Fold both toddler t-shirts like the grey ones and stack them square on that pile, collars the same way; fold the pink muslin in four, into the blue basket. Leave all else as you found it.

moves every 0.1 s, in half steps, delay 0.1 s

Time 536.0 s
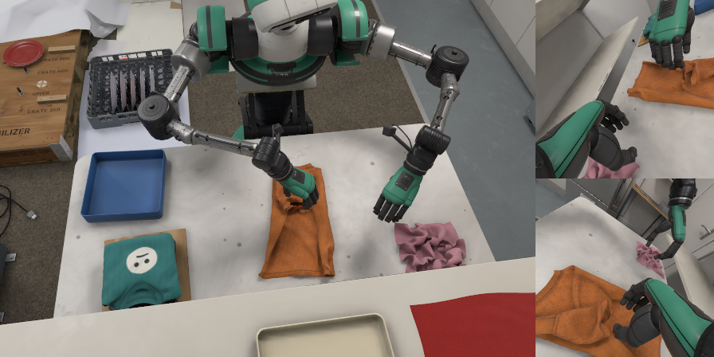C558 R526751388494600502599507486034t515522624i521572625m504571625r487572622l473574609e432713427 L586742377500600499561501579040t515481624i521426625m504426626r488425622l472423609e636705471

R441492464503494496500e477494511
R440492462503494496500
R438494463501496497500
R435496462501496497500
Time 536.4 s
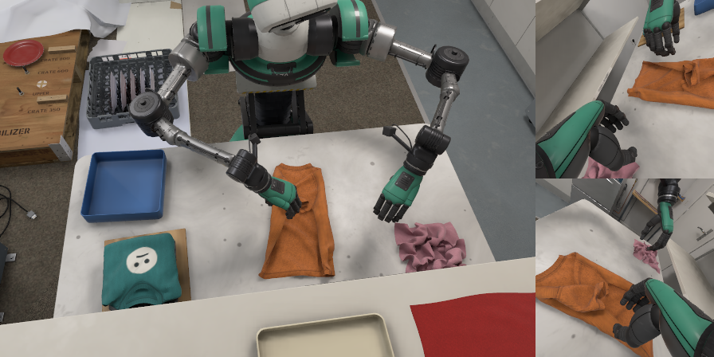C558 R514749379497600503599504490034t515522624i521572625m504571625r487572622l473574609e427713429 L586742377500600499561501579040t515481624i521426625m504426626r488425622l472423609e636705471

R436496464503494496500
R442498466503494496500
R448498469501496497500
R460498477
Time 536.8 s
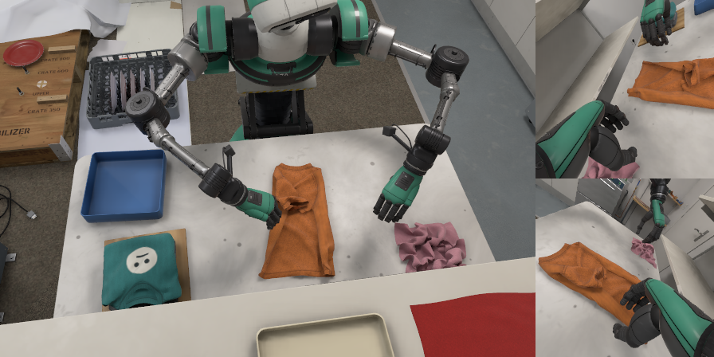C558 R500749371499600505600501494034t515522624i521572625m504571625r487572622l473574609e424713431 L586742377500600499561501579040t515481624i521426625m504426626r488425622l472423609e636705471

R473498484502498499500
R488500493
R497500499
hold
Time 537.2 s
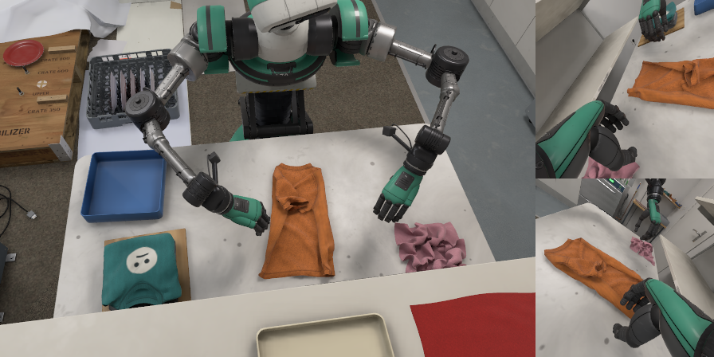C558 R494749367501600506600500495034t515522624i521572625m504571625r487572622l473574609e424714431 L586742377500600499561501579040t515481624i521426625m504426626r488425622l472423609e636705471

hold
R507500506498506501500t500499500i500501500m500501500r500501500l500501500
R514500511498512501500
R524500517498518501500e483494510
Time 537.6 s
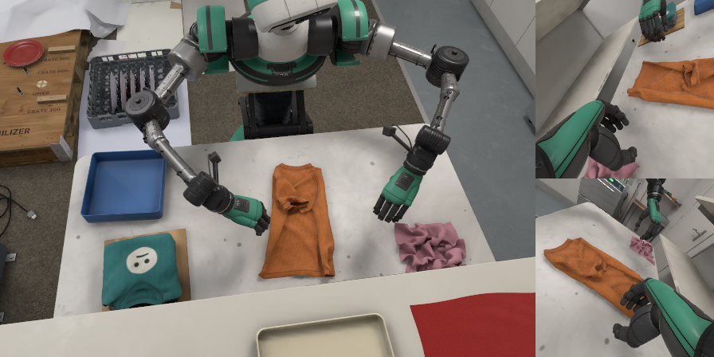C558 R494749368500600505600500494035t515522624i521572625m504571625r487572622l473574609e424714431 L586742377500600499561501579040t515481624i521426625m504426626r488425622l472423609e636705471

R533502524498524501500
R539504530498530501500
R542508533496534502500
R542510533496536500500
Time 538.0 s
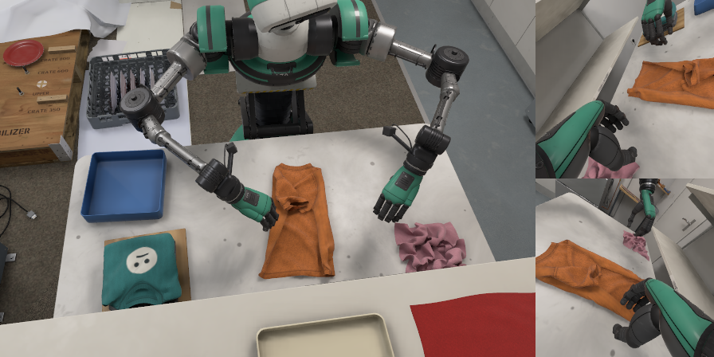C558 R501749373500600504597501476036t515521624i521572625m504572625r487573622l473575609e420713434 L586742377500600499561501579040t515481624i521426625m504426626r488425622l472423609e636705471

R541510531496536500500
R538512529498536501500
R537514527497534499500
R537516527497534499500e506496495
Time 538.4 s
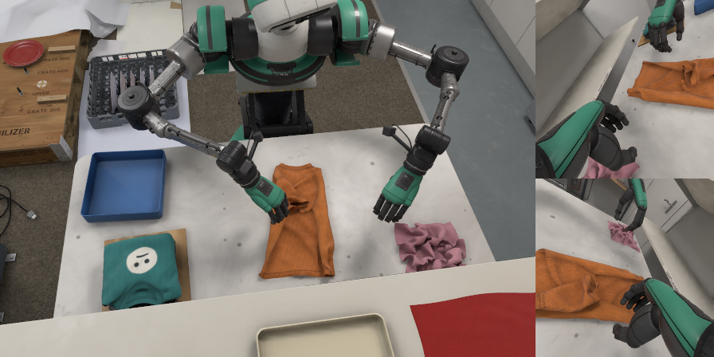C558 R510752379499600501587501451036t515521624i521572625m504572625r487573622l473575609e418713435 L586742377500600500561501579040t515481624i521426625m504426626r488425622l472423609e636705471

R535518528498536501500e513496490
R533520524498536501500e518502487
R530526521500534500500
R521534517499528498500
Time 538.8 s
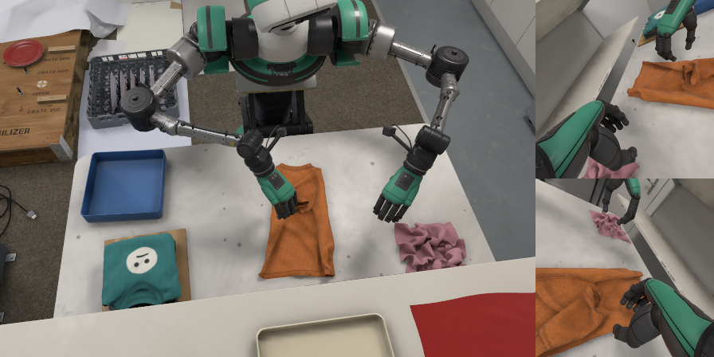C558 R517756385499600499572500430036t515521624i521572625m504572625r487573622l473575609e421713433 L586742377500600500561501579040t515481624i521426625m504426626r488425622l472423609e636705471

R509542509499520498500
R503544505
R498536501
R498522501
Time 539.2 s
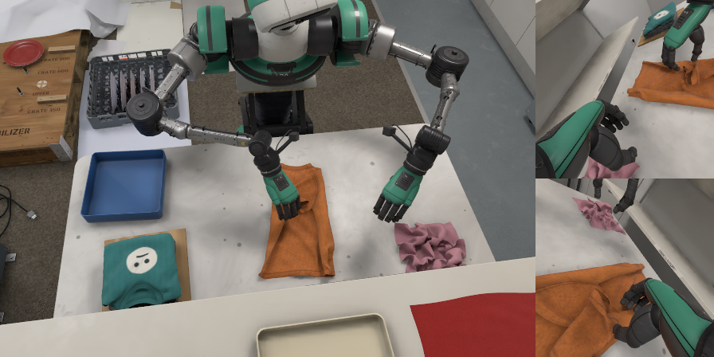C558 R520764387500600499560499420036t515521624i521572625m504572625r487573622l473575609e423717432 L586742377500600499561501579040t515481624i521426625m504426626r488425622l472423609e636705471

hold
hold
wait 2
Rr500496500l500496500
Rt500505499i500497499m500498499r500494500l500494500
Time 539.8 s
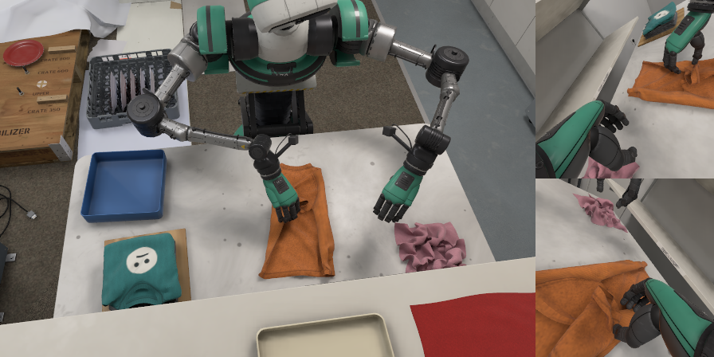C558 R520767388500600499561500420036t515521624i521572625m504572625r487573622l473575609e423718432 L586742377500600499561501579040t515481624i521426625m504426626r488425622l472423609e636705471

Rt500501500i500499500m500498500r500499500l500499500
Rt500503500i500498500m500499500r500497500l500497500
Rt501509499i500496500m500498500r500498500
Rt500499500i500499500m500499500r500501500l500501500
Rt500499500i500499500r500499500l500499500
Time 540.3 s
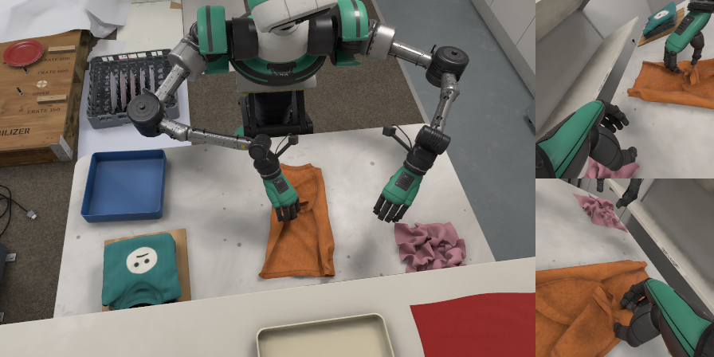C558 R520767388500600499561500420030t515526624i521570625m504570625r487568622l473570609e423718432 L586742377500600499561501579040t515481624i521426625m504426626r488425622l472423609e636705471

Rt500503500i500498500m500498500r500497500l500496500
Rt500499501i501500500m500499500r500499500l500499500
Rt500502500i500499500r500497500l500498500
Rt500509498i500494499m500496499r500497500l500497500
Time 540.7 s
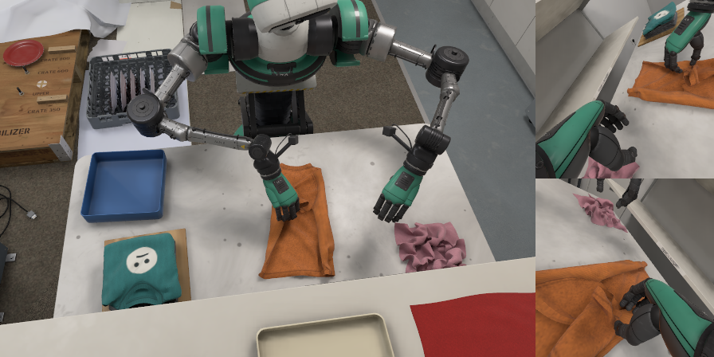C558 R520767388500600499561500420025t515528624i521568625m504568625r487566622l473567609e423718432 L586742377500600499561501579040t515481624i521426625m504426626r488425622l472423609e636705471

Rt499500500i500501500m501500500r500500499l500500499
Rt500506499i500497500m500498500r500498500l500498500
Rt500496502i500501501m500500501r500499500l500500499
R498500501t501500500i500500501l500498500
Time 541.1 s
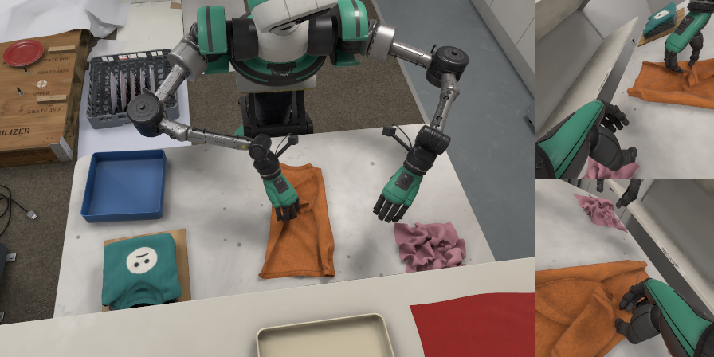C558 R520767388500600499561500420020t515531623i521566625m504567625r487564621l473566609e423718432 L586742377500600499561501579040t515481624i521426625m504426626r488425622l472423609e636705471

Rt501509498i500495499m500497499r500497500l500497500
Rt502522493i500489497m500493498r500497500l500497501
Rt503529488i499484494m500491497
Rt502523489i499487495m500492497r500498500l500498500
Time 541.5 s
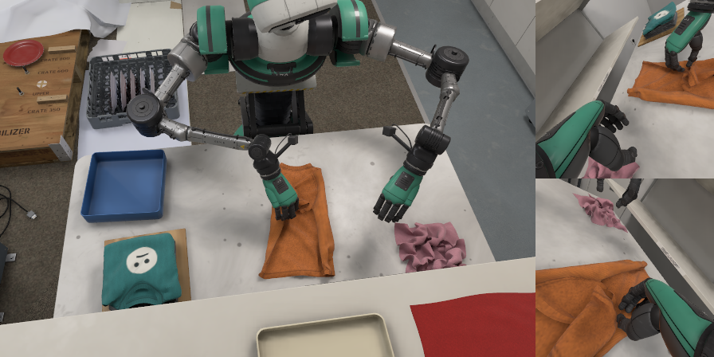C558 R520767388500600499561500420002t516544620i521558624m504562624r487561622l472563609e423718433 L586742377500600499561501579040t515481624i521426625m504426626r488425622l472423609e636705471

Rt502514493i499490496m500494498r500497500l500497500
Ri500489496
R499498503t499484507i501505502m500505503r500499500
Rt499489507i501501502m500501503r500495500l500494500
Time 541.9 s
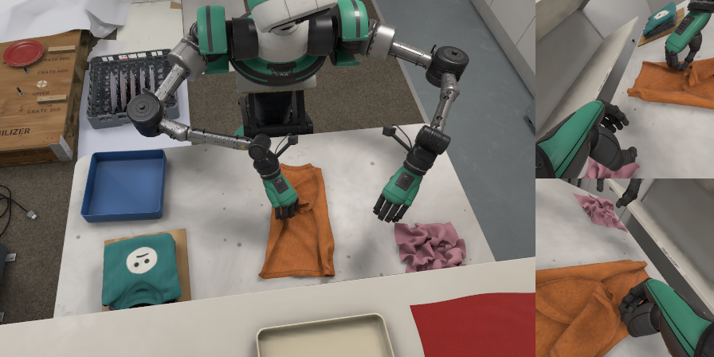C558 R520767388500600499561500420000t516551618i521558623m504556622r487558622l472560610e423718433 L586742377500600499561501579040t515481624i521426625m504426626r488425622l472423609e636705471

Rt499491506i500500502m500500503
R500500500t500500502i500497501m500497501r500495500l500494500
Rt500505500i500495500m500495500r500495500l500494500
Rt500506500i500494500m500494500r500495500l500494500
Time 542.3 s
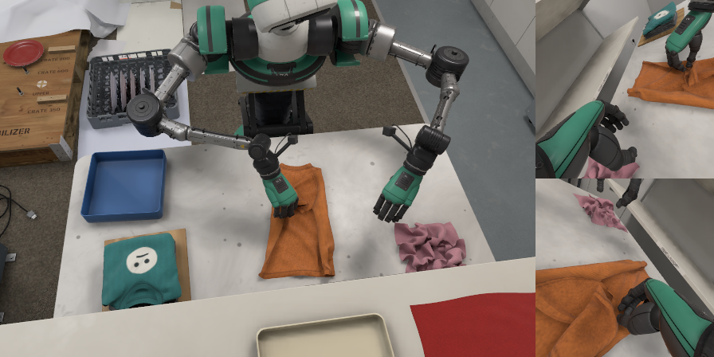C558 R520767388500600499561500420002t515541625i521558626m504557626r487553622l472554610e423718433 L586742377500600499561501579040t515481624i521426625m504426626r488425622l472423609e636705471

Ri500494500r500495500
Rt500504500i500494500m500494500r500496500
R500498500t500500499i500497499m500501499r500505500l500504500
R500490500t501493499i500504499m500508500r501508500l499511500
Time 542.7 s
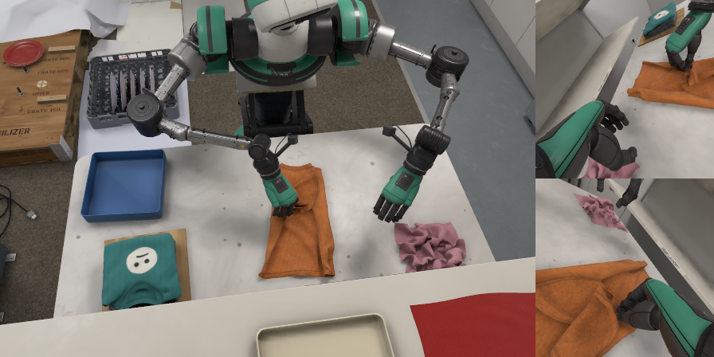C558 R520767388500600499561500420000t514543626i522554627m504551626r487548622l472549610e423718433 L586742377500600499561501579040t515481624i521426625m504426626r488425622l472423609e636705471

R499482498t501490499i500507499m500516502r500516500l499519501
R499474494500498500500t501482499i501517499m500515500r500517501l500519500
R498468487500496500500t500481500i500516500m500515499r500518500l501514500
R499466483502490499500i499515500m500510498l501508499
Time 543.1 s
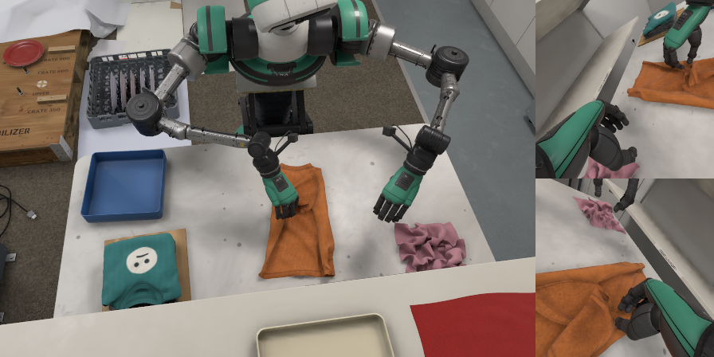C558 R520763387500600500561500421020t515530625i522563625m504566626r488565622l472569610e423717432 L586742377500600499561501579040t515481624i521426625m504426626r488425622l472423609e636705471

R495468480502484499500i499508500r500507499l501506499
R492474477500482500500
R489480477500484500500l500503500
R491490480500488500500
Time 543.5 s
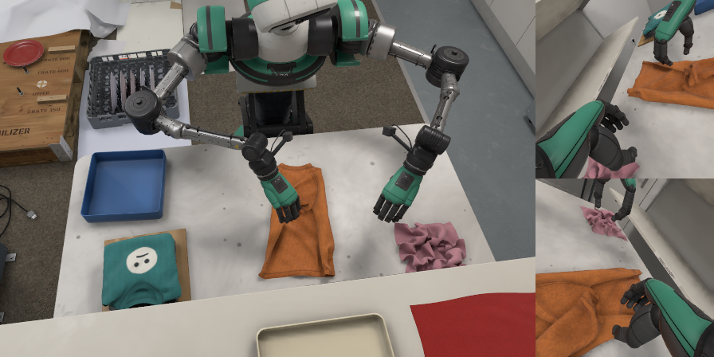C558 R519757382500600500570500428040t515520625i521574625m504574625r488575621l473576609e423714432 L586742377500600499561501579040t515481624i521426625m504426626r488425622l472423609e636705471

R493496486500492500500
hold
R500498500
hold
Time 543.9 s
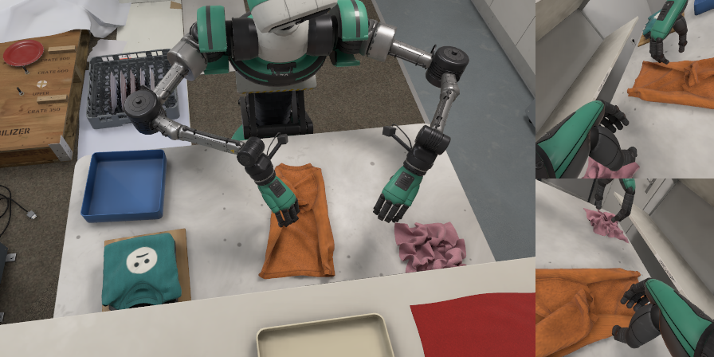C558 R517756379500600500573500432040t515519625i521574625m504574625r488575621l472577609e423714432 L586742377500600499561501579040t515481624i521426625m504426626r488425622l472423609e636705471

hold
R496500491498496501500t500502500i500499500r500497500l500497500
R493500481498492501500t500507499i500497500m500499500
R487498468498486501500t500503500m500498500r500498500l500499500
R482498458496482502500t500504499m500499500r500499500l500499500
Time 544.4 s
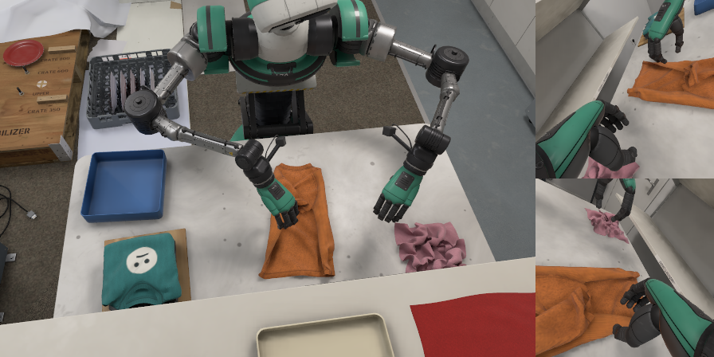C558 R516756377500600500576500435036t515523624i521573625m504574625r488572621l472575609e423714432 L586742377500600499561501579040t515481624i521426625m504426626r488425622l472423609e636705471

R478498449495478503500t501508498i500495499m500497499
R477500442495474504500t500499500i500499500m500498500e515494490
R477498442495472504500i500501500
R478498444495474503500
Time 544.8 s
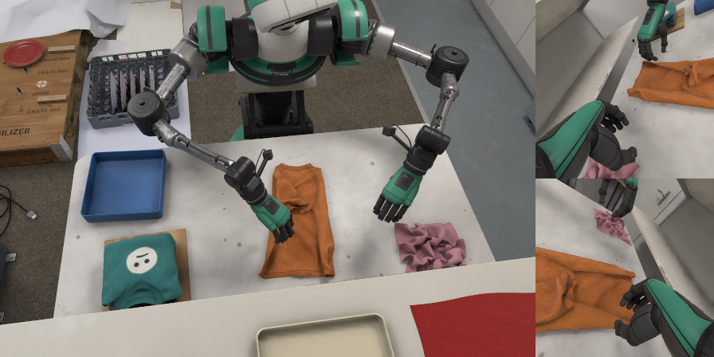C558 R512756365498600496586500450029t515527623i521569625m504571625r488572621l472574609e425713430 L586742377500600499561501579040t515481624i521426625m504426626r488425622l472423609e636705471

R480500448494474501500
R480504448493474503500
R480512449493472503500t500499500
R482518453492472502500
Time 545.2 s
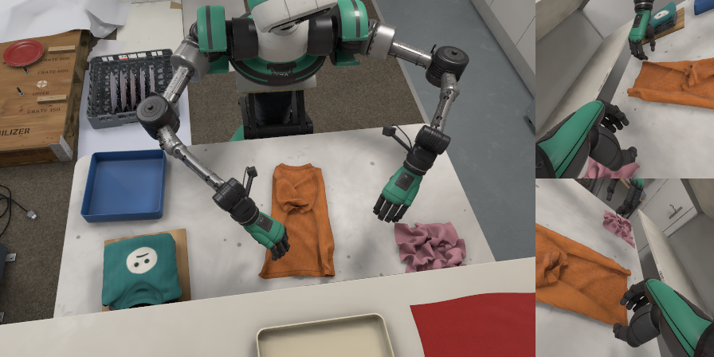C558 R507757353497600492595500468034t515523624i521572625m504571625r488572621l472574609e432714427 L586742377500600499561501579040t515481624i521426625m504426626r488425622l472423609e636705471

R484522457492476502500
R487522464495480503500
R492518475496486502500
R494510483496490500500
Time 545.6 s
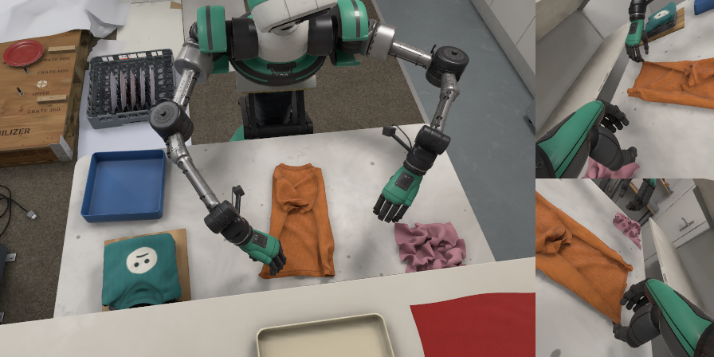C558 R505762344498599488599500485034t515522624i521572625m504571625r488572621l472574609e441716424 L586742377500600499561501579040t515481624i521426625m504426626r488425622l472423609e636705471

R497504493
R499500498498498501500
hold
hold
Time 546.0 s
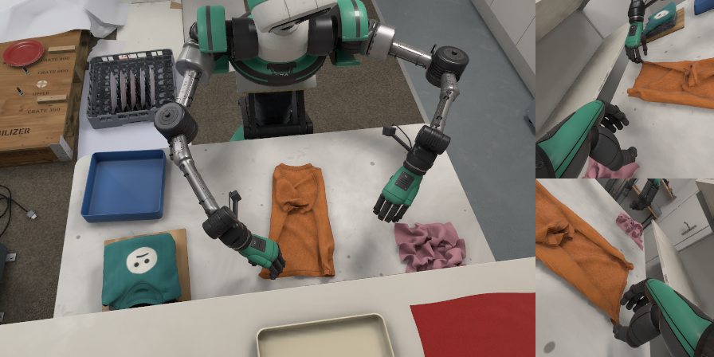C558 R504763342498599486599500488034t515522624i521572625m504571625r488572621l472574609e444716423 L586742377500600499561501579040t515481624i521426625m504426626r488425622l472423609e636705471

R499512503
R499524503
R499530503502502499500
R500526500
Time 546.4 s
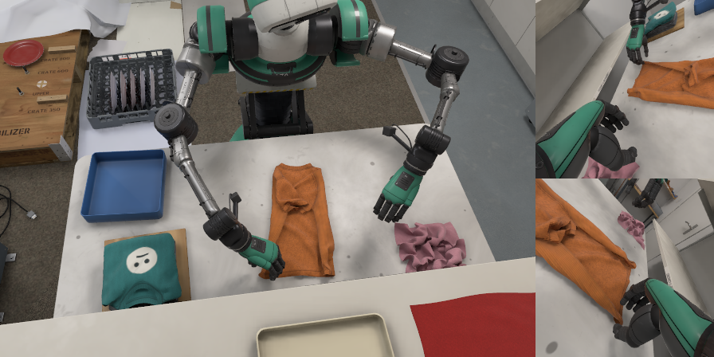C558 R504766343498599486599500488034t515522624i521572625m504571625r488572621l472574609e444717424 L586742377500600499561501579040t515481624i521426625m504426626r488425622l472423609e636705471

R500514500
hold
hold
R500500500
R500504500
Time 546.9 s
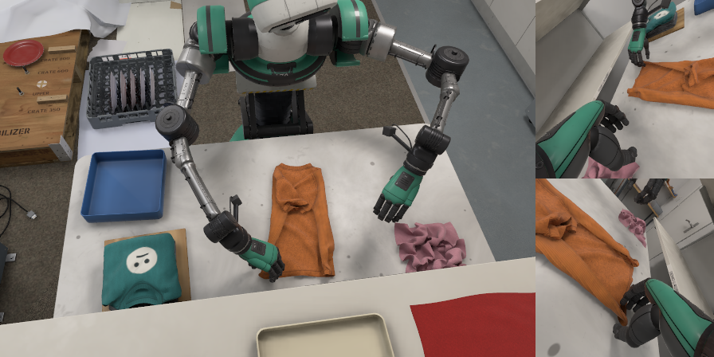C558 R504769343498599486599500487034t515522624i521572625m504571625r488572621l472574609e444719424 L586742377500600499561501579040t515481624i521426625m504426626r488425622l472423609e636705471

R500508500
R500510500
R499510498
R499508498
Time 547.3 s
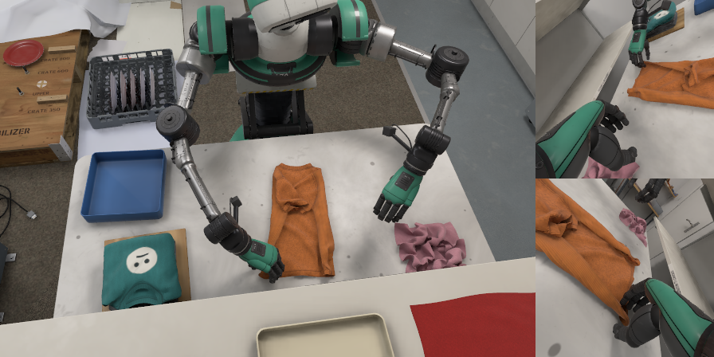C558 R504771343498599486599500487034t515522624i521572625m504571625r488572621l472574609e445720424 L586742377500600499561501579040t515481624i521426625m504426626r488425622l472423609e636705471

R500504500
R500504500
hold
hold
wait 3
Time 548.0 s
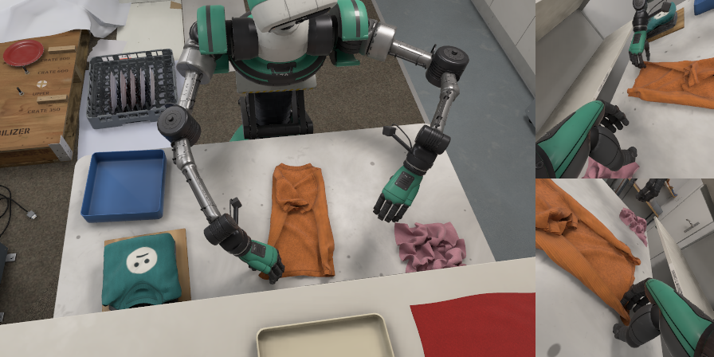C558 R504772342499599486599499487034t515522624i521571625m504571625r488572621l472574609e445720424 L586742377500600499561501579040t515481624i521426625m504426626r488425622l472423609e636705471

hold
Rt500501500r500496500l500496500
R500504500t501507499i500498500m500499500r500495500l500494500
Rt500501500i500501500m501500500r500497500l500497500
Rt500507499i500497500m500498500r500497500l500497500
Rt500499500i500499500r500501500l500501500
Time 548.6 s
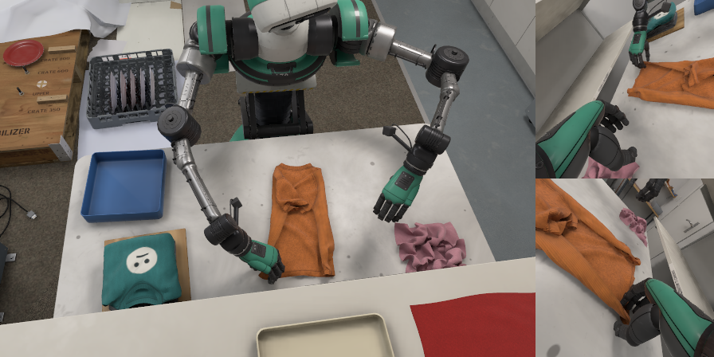C558 R504772342499599486599499487030t515526624i521570625m504571625r488568621l472569609e446720424 L586742377500600499561501579040t515481624i521426625m504426626r488425622l472423609e636705471

R500502500t500502500m500499500r500498500l500499500
R500504500t501509498i500495499m500497499r500498500l500498500
Rt500499500i500501500m500500501r500499500l500499500
Rt500505499i500497500m500498500r500498500l500498500
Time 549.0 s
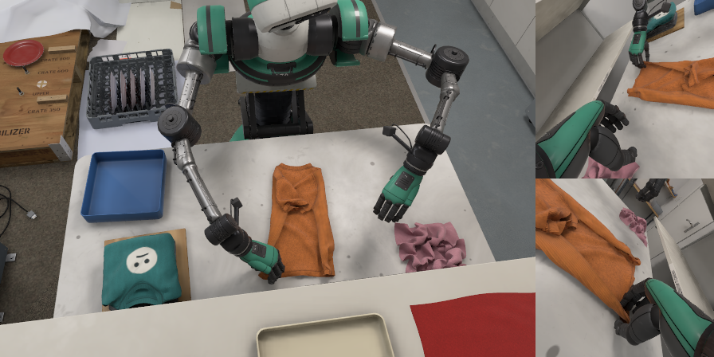C558 R504772342499599486599499487022t516531623i521567624m504568625r488566621l472568609e446720424 L586742377500600499561501579040t515481624i521426625m504426626r488425622l472423609e636705471

Rt499494502i500501501m500500501r500502500l500502500
Rt500498501i500502501m500499500r500498500l500498500
R500504500t500505499i500498500m500497499r500498500l500497500
Rt500501500i500501500m500499500r500499500l500499500
R500504500t500506499i500498500m500498500r500498500l500498500
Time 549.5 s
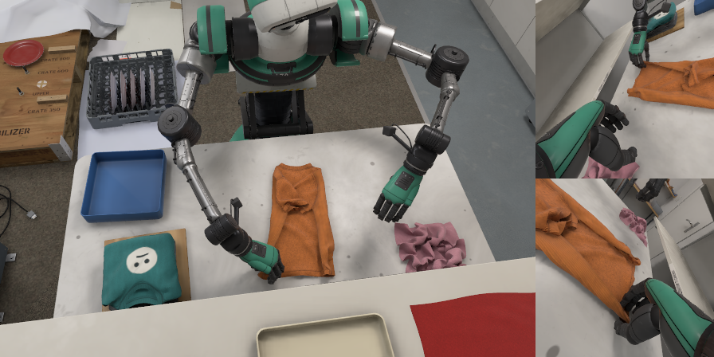C558 R504772342499599486599499487023t515529624i521567625m504567625r488565621l472567610e446720424 L586742377500600499561501579040t515481624i521426625m504426626r488425622l472423609e636705471

Rt500498501i500500501r500501500l500501500
R500502500t500501500r500498500l500498500
Rt501508498i500496499m500497499r500498500l500498500
R500504500t501516495i500492498m500495499r500497500l500497500
Rt502518494i500491497m500494498
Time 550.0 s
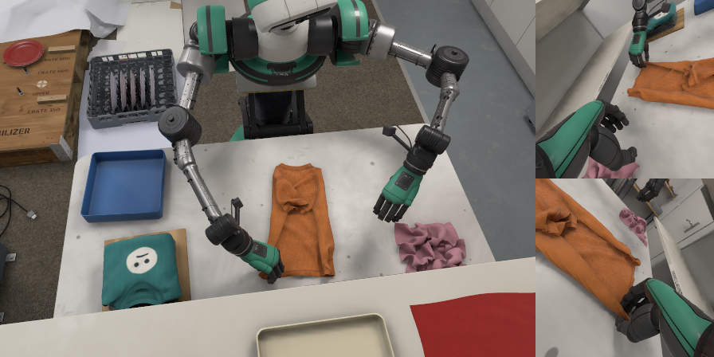C558 R505772342499599486599499487014t516536623i520564625m504564625r488562621l472564610e446720424 L586742377500600499561501579040t515481624i521426625m504426626r488425622l472423609e636705471

Rr500498500l500498500
R500502500t500505498i500496499m500497499r500497500l500498500
Rt500502500i500497500m500499500r500498500
Rt500501500
R500504500t500499501i500498500r500499500l500498500
Rt500501500i500497499m500499500r500498500
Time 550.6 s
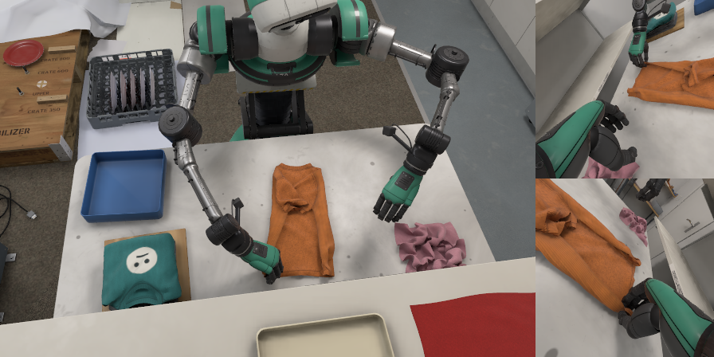C558 R505772342499599486599500487000t516544621i521559624m504559624r488559621l472561610e446720424 L586742377500600499561501579040t515481624i521426625m504426626r488425622l472423609e636705471

hold
R500504500t501508497i500494499m500497500
Rt501511495i500493498m500497499
R502502499t502518491i500489496m500495498l500499500
R502504499t502520490i500488495m500495498r500499500l500498500
Rt503520490i499487495m500495498
R503504501t503520490
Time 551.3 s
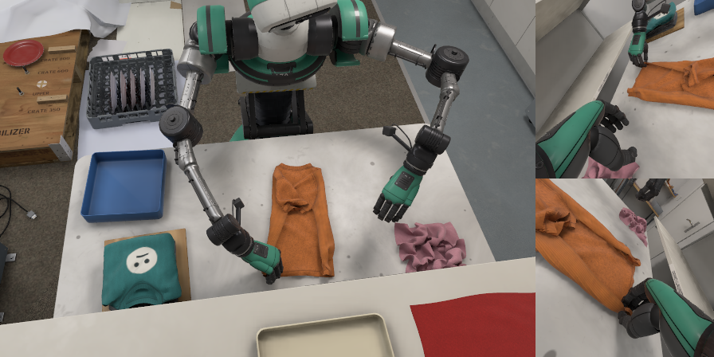C558 R505772342499599486599500487000t516545621i521559624m504555623r488557621l472558610e447720424 L586742377500600499561501579040t515481624i521426625m504426626r488425622l472423609e636705471

Ri499486495r500499500
Rt503521490m501496499r500499500
Rl500499500
R500502500i499485495r500499500
Rt503521489i499484494m500495498r500498500l500498500
Rm500494498
hold
Rt503522489
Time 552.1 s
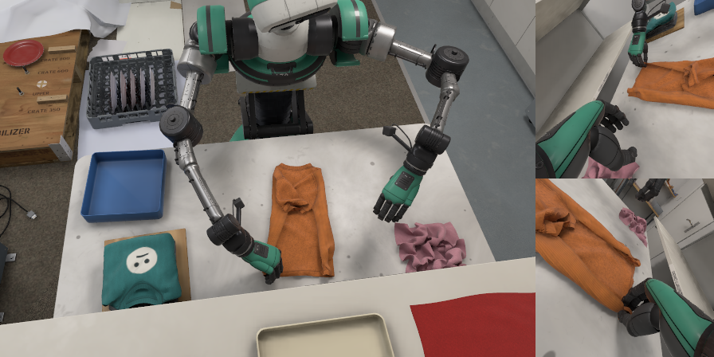C558 R506772342499599486599500487000t516546621i521560625m504554624r488554621l472556610e447720424 L586742377500600499561501579040t515481624i521426625m504426626r488425622l472423609e636705471

Ri499483494
hold
Rm500494497r500499500
Rt502523488l500499500
Ri498482493
R500500500
R501494502499500503500
R504484503498498505500
R505476502498496510500r500499500
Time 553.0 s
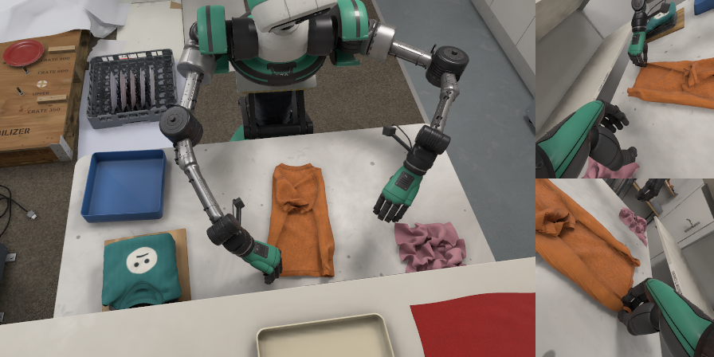C558 R506771342498599486599500487000t516546622i521560625m503553624r488553621l472555609e447720424 L586742377500600499561501579040t515481624i521426625m504426626r488425622l472423609e636705471

R511470504498494514500
R517474503495494518500
R524482504494494520500
R528490502493494523500
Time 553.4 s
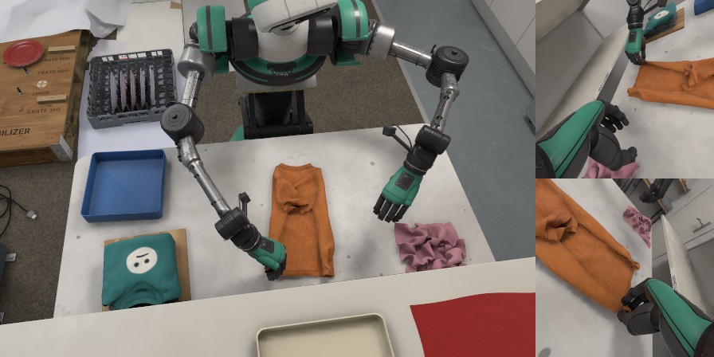C558 R508766342489598483599510491000t516546622i521560625m503553624r488552621l472555609e449716422 L586742377500600499561501579040t515481624i521426625m504426626r488425622l472423609e636705471

R529496504493494523500
R528502502493494523500
R528508502493494523500
R525512501494492520500
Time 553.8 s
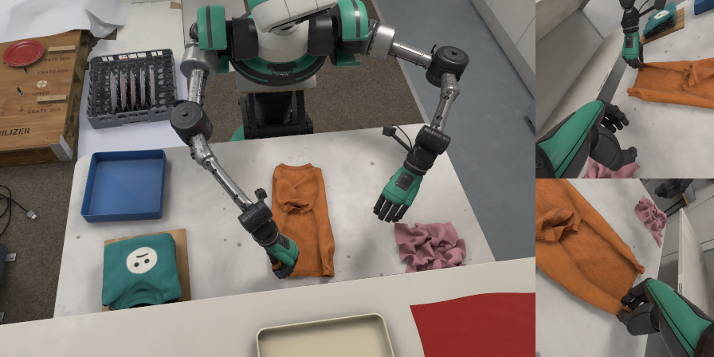C558 R513765343473594478596526495000t516546622i521560625m503553623r488552621l472555609e457712421 L586742377500600499561501579040t515481624i521426625m504426626r488425622l472423609e636705471

R521518503495492518500
R516516501496494515500
R512512501496496511500
R507506501
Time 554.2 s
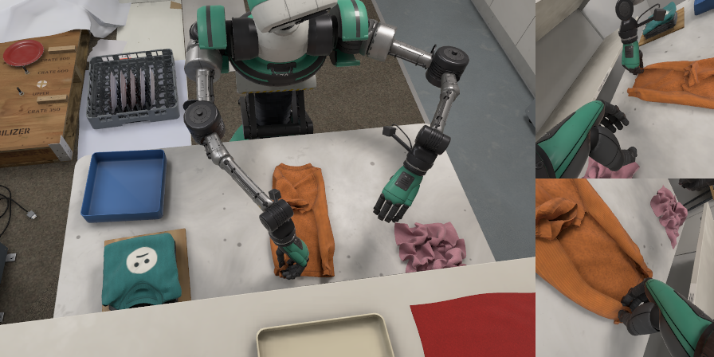C558 R517768343462588472592539498000t516546622i521560625m503553623r488552621l472555609e465711421 L586742377500600499561501579040t515481624i521426625m504426626r488425622l472423609e636705471

hold
hold
hold
hold
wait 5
